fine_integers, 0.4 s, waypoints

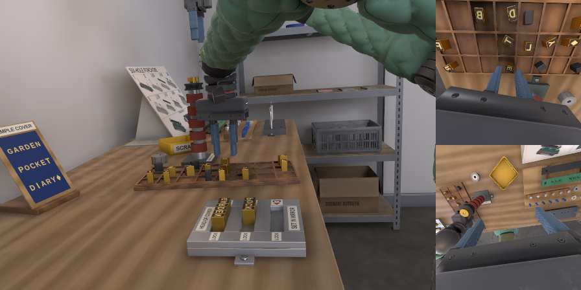R 766 -233 329, 0 0 -100, 0 -100 0, 110. L 687 25 50, 0 0 -100, 98 -20 0, 29. Camera 610 861 234, 11 -97 -20, -99 -10 -7
76585,-23275,32946,31415,-7,-15,11000,68728,2466,5016,24303,19880,-7,2885

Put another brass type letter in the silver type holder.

76634,-23265,32913,31405,-7,-5,11000,68800,2530,3213,24358,19817,-6,2885
